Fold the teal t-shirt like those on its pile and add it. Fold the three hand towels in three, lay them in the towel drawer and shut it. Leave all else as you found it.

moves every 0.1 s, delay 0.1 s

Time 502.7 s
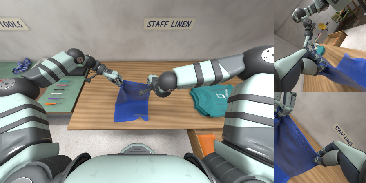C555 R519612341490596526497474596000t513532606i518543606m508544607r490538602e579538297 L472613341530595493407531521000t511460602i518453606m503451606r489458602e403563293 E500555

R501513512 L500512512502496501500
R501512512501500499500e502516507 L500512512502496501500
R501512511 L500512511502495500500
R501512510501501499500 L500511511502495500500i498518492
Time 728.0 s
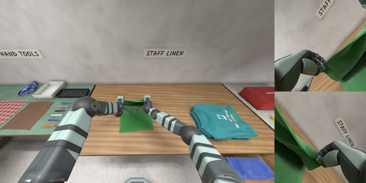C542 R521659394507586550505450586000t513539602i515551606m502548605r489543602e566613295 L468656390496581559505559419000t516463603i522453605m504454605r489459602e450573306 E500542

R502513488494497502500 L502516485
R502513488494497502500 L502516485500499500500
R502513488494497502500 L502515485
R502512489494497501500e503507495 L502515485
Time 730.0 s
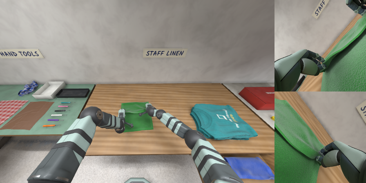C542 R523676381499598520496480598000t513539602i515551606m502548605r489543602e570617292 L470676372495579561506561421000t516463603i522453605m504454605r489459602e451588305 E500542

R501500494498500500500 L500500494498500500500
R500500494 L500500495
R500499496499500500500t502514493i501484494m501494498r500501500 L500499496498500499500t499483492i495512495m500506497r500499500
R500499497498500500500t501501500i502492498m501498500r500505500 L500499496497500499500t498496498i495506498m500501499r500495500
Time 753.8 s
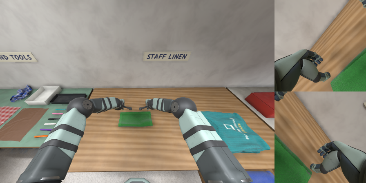C542 R523666384500599511496489599039t512514605i518565605m503565605r490565602e547573305 L469667382499599511507511401040t512487604i518435605m503434605r489434602e444574305 E500542

R501500483498500500500t500495500i500504500m500504500r500504500 L502500483498500500500t500504500i500496500m500496500r500496500e493498499
R501500484498500500500t501499500i500501500m500501500r500501500 L501500483498501500500t501501500i500499500m500499500r500499500
R500500484498500500500t501496500i500504500m500504500r500504500 L502500484498501500500t501504500i500496500m500496500r500496500
R500500484498500500500t500499500i500501500m500501500r500501500 L501501484498500500500t500501500i500499500m500499500r500499500
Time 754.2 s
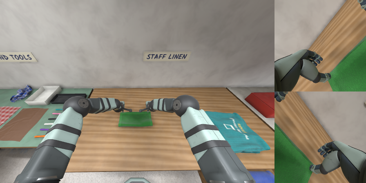C542 R523667377500600507496493600046t512510605i518568605m503569605r490569602e548569305 L470668375499600508506508400046t512490604i518432605m503431605r489431602e441571305 E500542

R501501484498500500500t500496500i500504500m500504500r500504500 L501501484498500499500t500504500i500496500m500496500r500496500
R501501483498500500500t500499500i500501500m500501500r500501500 L502500483498501500500t500501500i500499500m500499500r500499500
R501500484498500500500t500496500i500504500m500504500r500504500 L502500483498501500500t500504500i500496500m500496500r500496500
R500500484498500500500t500498500i500501500m500501500r500501500 L502501483498500500500t500502500i500499500m500499500r500499500
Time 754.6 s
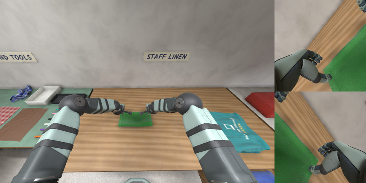C542 R523668371500600505496495600051t513508605i518571605m503572605r489572602e549566305 L470668369500600505505505400051t513492604i518429605m503429605r489428602e440569305 E500542

R500501484498500500500t500495500i500504500m500504500r500504500e506499500 L502501484498500500500t500505500i500496500m500496500r500496500
R501501484498500500500t500498500i500501500m500501500r500501500e504498500 L502500484498501500500t500502500i500499500m500499500r501499500
R502501484498500500500t500496500i500504500m500504500r500504500e503498500 L502500484498501500500t500504500i500496500m500496500r501496500
R500501485498500500500t500494500i500507500m500507500r500507500 L502502485498500500500t500506500i500493500m500493500r500493500
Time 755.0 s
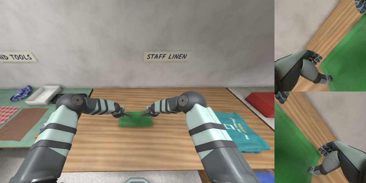C542 R524668365500600502496498600058t512504605i518574605m503574605r489575603e551564305 L471669362500600502504502400058t513496605i518426605m503426605r489425602e438567305 E500542

R500507489t500492500i500509500m500509500r500509500 L501507490t500508500i500491500m500491500r500491500
R500513496m500506500 L501512496
R500517499 L500517499
R500515500 L500516499t500501500
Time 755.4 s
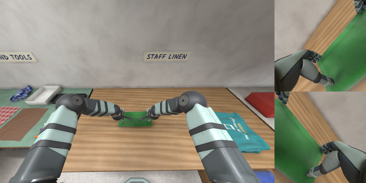C542 R524671361500600500496500600074t512496605i518583605m503583605r489583603e551565305 L471672359500600500504500400074t512504605i518417605m503417605r490417603e438569305 E500542

R500511499 L500511499
R501505499 L500505499
R501504498 L500504498
R501504498 L500504498
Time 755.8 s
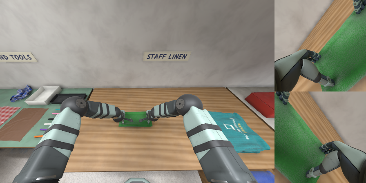C542 R524676361500600500496500600076t512495605i518584605m503583605r489584603e550569306 L471677358500600500504500400076t512505604i518416605m503416605r490416602e440573305 E500542

R500505499i500499500 L500505499
R501506499 L500505499
L500504499
R501505498m501501500 Lt501500500i499501500
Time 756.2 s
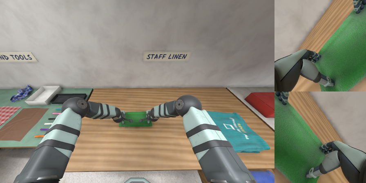C542 R524677362500600500496500600076t513495604i518583605m503583605r489584603e550571306 L471678359500600500504500400076t512505604i518416605m503416605r490416602e440574306 E500542

hold
Ri499500500r500499499
Rt500502500i500498500m500499500 Lt501498500i500502500m500502500r500501500
Rt500504501i500497501r500496500 Lt501495501m500501500r500504500
Rt500512502i500493501m500496500r500493500 Lt501486502i500507501m500504500r500506500
Rt500519502i500489501m500494500 Lt501477501i500512501m500507500r500506500
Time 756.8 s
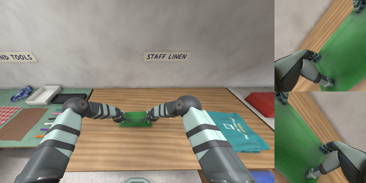C542 R524677362500600500496500600075t513495604i518582605m503582605r489582602e550571306 L471678359500600500504500400074t512504604i518417605m503417605r490418602e440574306 E500542

Rt500521501i499488501m500494500 Lt501476500i500513501m500507500
Rt501527498i499485500m500492500r500497500 Lt501474497i500514500m500508500r500503500
Rt501524497i500486500m500492500r500496500 Li500511500m500508500r500505500
Rt501519496i500488499m500492500r500495500 Lt501487496i500513498m500512499r500508500
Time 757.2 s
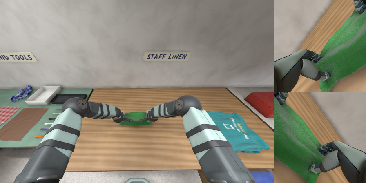C542 R523677362500600501496499600043t513516606i517570606m503574605r490576602e550571307 L471678359500600500504500400039t513479605i518431606m503426605r490424602e440574306 E500542

Rt500513495i500485497m500486499r500493500 Lt500496498m500512499r500510500
Rt500506497m500487499r500493500 Lr500509500
Rt499497500i500495499m500494500r500497501 Lt499505501i500501500m500502500r500503500
R501503496t499486502i500506501m500505501r500503501 Lt499514502i500493501m500494501r500495500
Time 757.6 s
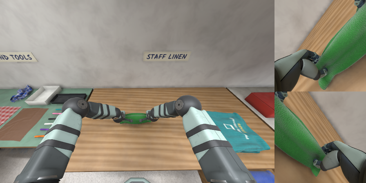C542 R524677362500600501496499600022t514527602i517561605m503562604r490568602e550571306 L472678359500600501504501400024t514474602i518439605m503436604r490435602e440574306 E500542

Rt499479502i500513501m500511501r500507500 Lt499520502i500488501m500490501r500491500
Rt499479502i500513501m500512501 Lt499519501i500488500m500490501r500492500
Rt499482500i500512499m500511500r500505500 Lt500516500i500490499m500492500r500495500
Rt500487499i500508499m500508500r500503500 Lt500512499i500493499m500495500
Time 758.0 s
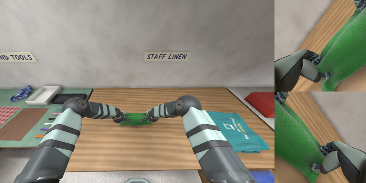C542 R524677362500600501496499600047t513511605i517570606m503570605r490573602e550571307 L471678359500600501504501400048t513490604i518429606m503428605r490427602e440574306 E500542

Rt500491499i500506499m500506500 Lm500496500
Rt500499500i501500500m500500501r500499500 Lt500499500i500501500m500501500r500501500
Rt500507501i500496501r500494500 L500502498t500494501i500504501r500505500
Rt501519500i500489500m500495500r500493500 Lt501482500i500510500m500505500r500506500
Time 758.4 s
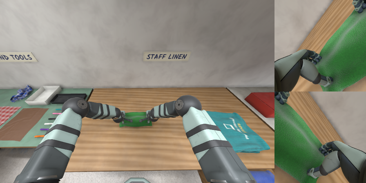C542 R524677362500600501496499600064t512500604i518577605m503575605r490576602e550571306 L471678359500600501504501400062t513499604i518424605m503424605r490425602e440574306 E500542

Rt502530497i500483499m500492499 Lt501472497i500516499m500508499
Rt502531494i500481498m500490499r500496500 Lt502468494i499519498m500510499r500504500
Rt501523494i500483498m500489499r500494500 Li499516497m500511499r500506500
Rt500511497m500491500r500494500 Lt501489497i500511498m500508500r500507500
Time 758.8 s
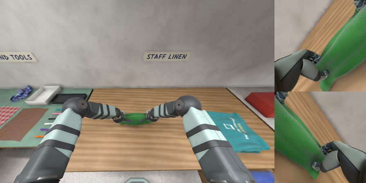C542 R524677362500600501496499600028t514525603i518564605m503567604r490569602e550571306 L471678359500600501504501400028t514475602i518437605m503432604r490431602e440574306 E500542

Rt500501500i500494499m500496500r500497500 Lt500500501i500505499m500504500r500504500
Rt499491502i500501500m500501501r500501500 Lt499511503i500497501m500498501r500499500
Rt499484503i500506501m500504501r500503500 Lt498518503i500492501m500495501r500496500
Rt499484502i500507501m500505501r500503500 Lt498518502i500491501m500495501
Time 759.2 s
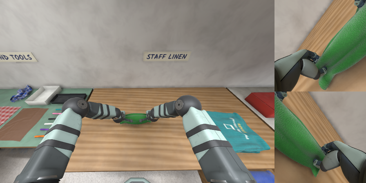C542 R524677362500600501496499600023t514526602i518561605m503563604r490565602e550571306 L472678359500600501504501400020t514472602i517441604m503438604r490436602e440574306 E500542

Rt499486501i500507501r500503500 Lt499516501i500492501m500495501r500497500
Rt499489500i500506500m500504501 Lt499512500m500496501
Lt500509500i500496500
Rt500500501i500499500m500500501r500499500 Lt500500501i501500500m500501500r500502500
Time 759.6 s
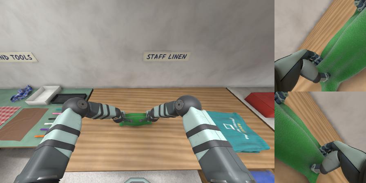C542 R524677362500600501496499600043t513511604i518566606m503566605r490568602e550571306 L471678359500600501504501400044t512489604i517433605m503433605r490433602e440574306 E500542

R501503498t500506500i500497500m500499500r500495500 Lt501494500i500502500m500501500r500505500
Rt501516498i500492499m500497499r500494500 Lt501483498i500508499m500504499r500506500
Rt502526495i500487498m500494499 Lt502473495i500514498m500507499
Rt503528492i499484497m500492499r500496500 Lt502470491i500517496m500509498r500503500
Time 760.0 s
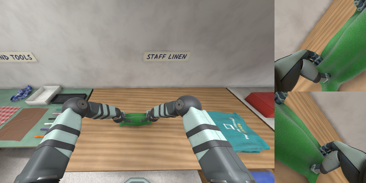C542 R524677362500600501496499600039t512514604i518565605m503565605r490564602e550571306 L471678359500600501504501400040t513487604i518434605m503434605r490436602e440574306 E500542

Rt502520494i499487497m500492499r500495500 Lt502478493i500514497m500508499r500505500
Rt501510497i500490498r500494500 Lt501490497i499509498m500506499r500506500
Rt500507499i500492499m500495500r500494500 Lt500495499i499507499m500505500r500506500
Rt500507498i500491499 Lt500496499r500505500
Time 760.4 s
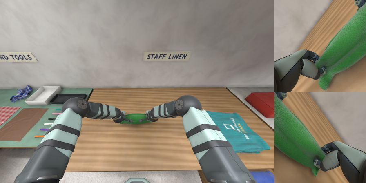C542 R524677361500600501496499600018t514529602i517558604m503559604r490559602e550571306 L472678359500600501504501400014t514468601i518443604m503441604r490441602e440574306 E500542

Rt500508498m500495500r500496500 Lt500496499i500507499m500504500r500505500
Rt501511496i500489497m500495499r500496500 Lt501493498i500508498m500505499
Rt501515495i500487497m500494499r500496500 Lt501487496i500511497m500506499r500504499
Rt501518493i500486496m500493498 Lt502484494i500513496m500507498
Rt502522491i499484495m500492498r500497499 Lt502481492i500515495m500508498r500503499
Rt502523490i499483494m500492497r500496499 Lt502481491i499515495r500503500
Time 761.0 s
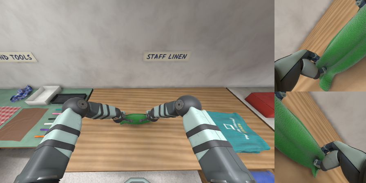C542 R523677362500600501496499600014t514529603i517556605m503555605r489554603e550571306 L472678359500600501504501400011t514468602i518446605m503445605r489446603e440574306 E500542

Rt502523490 Lt502480491i499515495m500508498r500504500
Ri500483494m501492497 Li499516495
Rt502523489r500497500 Lt502480491m501508497r500504499
R501502497m500491497 Lt503479490i499517494m501509497r500504499
Rr500497499
Ri499482494 Li500517494r500504499
Rt502523489r500497499 Lt503478490r500504499
hold
Rt502524489r500497500 Li499517494m500509497r501504499
Lr501506498
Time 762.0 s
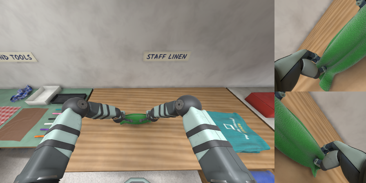C542 R523677361500600501496499600013t514529603i518555605m503554604r489552603e550571306 L472678359500600501504501400008t514468603i517447605m503447605r489449603e440574306 E500542

Ri499482494r501496499 Lt502477489
hold
Rm501491498 Li500517493
Rm501491497
R501502497t502525489i498482493 L499502498
R501498497 L500497498
R501493497i499481493 L500492498r501505498
R501490498m500491497 L500488498t502476489m500509497
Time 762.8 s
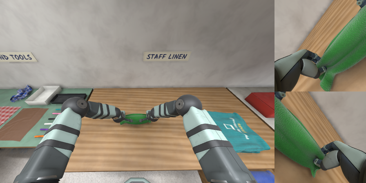C542 R524676361500600500496500600012t514529603i517555605m504554605r490551603e550570306 L472677359500600500504500400008t514469603i518448605m503448605r489450603e440573305 E500542

R501488498t502526488r500497499 L500486498
R500487498t502526488 L500486499i498518493
R500487499r500496499 L500487499t502475488m501509496
R500492499 L499492499
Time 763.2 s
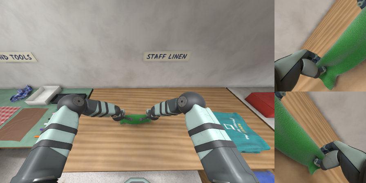C542 R524672360500600500496500600012t514529604i519554606m503553605r489550603e551566305 L472672358500600500504500400008t514469603i517448605m503449605r490450602e439569305 E500542

hold
Li501518493
hold
Lm500509496
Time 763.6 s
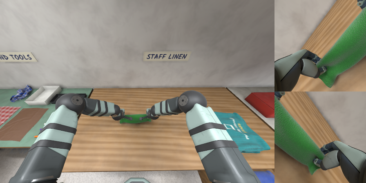C542 R524671361500600500496500600012t514529604i519554606m503553605r489549603e551564305 L471671358500600500504500400008t514469603i517448605m504449605r490450602e438568305 E500542

hold
hold
R501496495 L501496495
R501491490 L501491490
R501487486 L501487487500501500500
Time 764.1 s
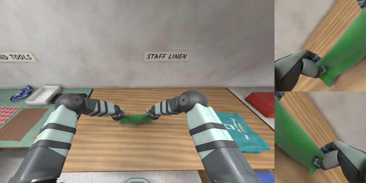C542 R524670359500600500496500600012t514529604i519554606m503553605r489549603e551563305 L472670357500600500504500400008t514469603i518449605m503449605r490450602e438567304 E500542

R501487485500501500500 L501487486
R502488485 L501488486
R502488486 L501488487
R501487486 L501488487500501500500
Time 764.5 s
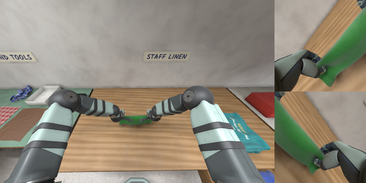C542 R524665354500600500497500600012t514529604i519554606m503553605r489549603e552557304 L472665352500600500503500400008t515469603i518449605m503449605r490450602e436562304 E500542

R501488485500501500500 L502488487
R502491481 L502490483
R502495477 L502495478e495496498
R502498475 L502498476
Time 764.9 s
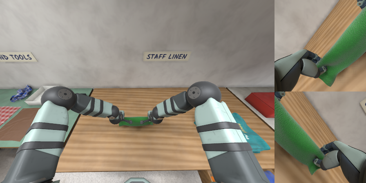C542 R525660347500600500498500600012t514529604i519554606m503553605r489549603e554552302 L473661345500600500502500400008t515469603i518449605m503449605r490451602e435557302 E500542

R502498474 L502499476500501500500
R503498474500501500500 L503498475
R502498474 L502498475
R502498474 L502498475
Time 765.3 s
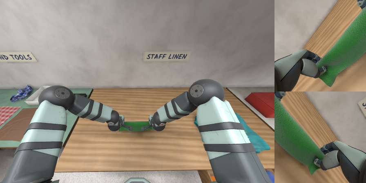C542 R526660336500600500499500600012t514529604i519554606m503553605r489549603e554549301 L474660335500600500501500400008t515469603i518449605m503449605r490451602e434556302 E500542

R502498474500501500500 L502499475
R502498474 L503499475500501500500
R502499474e496501500 L503499476
R502499481e499503501 L502498483
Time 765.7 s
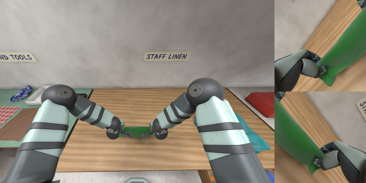C542 R527659325500600500499500600012t514529604i519554606m503553605r489549603e551547300 L474660325500600500500500400007t515469603i518449605m503449605r490451602e437555302 E500542

R501499491e498502500 L501499492
Re499501500
hold
hold
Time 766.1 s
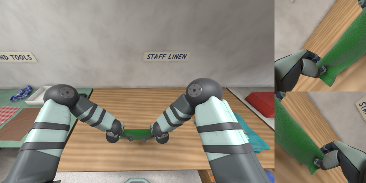C542 R527659322500600500500500600012t514529604i519554606m503553605r489549603e551547300 L475660322500600500500500400007t515469603i518449605m503449605r490451602e439555302 E500542

hold
L500499498
B496498500
B489494500
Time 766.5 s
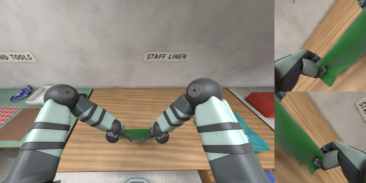C542 R527659322500600500500500600012t514529604i519554606m503553605r489549603e551547300 L475660322500600500500500400007t515469603i518449605m503449605r490451602e439555302 E500542

B481488500
R502498496501500500500 B473484500
B465479500
R502499497 B458475500
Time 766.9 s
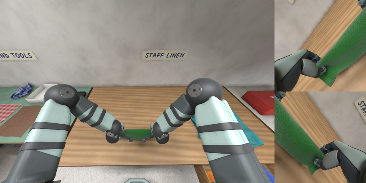C542 R527659321500600500500500600012t514529604i519554606m503553605r489549603e550547301 L475660321500600500500500400007t515469603i518449605m503449605r490451602e438555303 E500542

B452472500
B447470500
B444468501
B442466501
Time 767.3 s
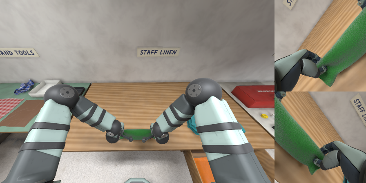C542 R527659322500600500499500600012t514529604i519554606m503553605r489549603e549547303 L475660322500600500500500400007t515469603i518449605m503449605r490451602e437555305 E500542

B441465500
B440465500
B442466500
B443467500
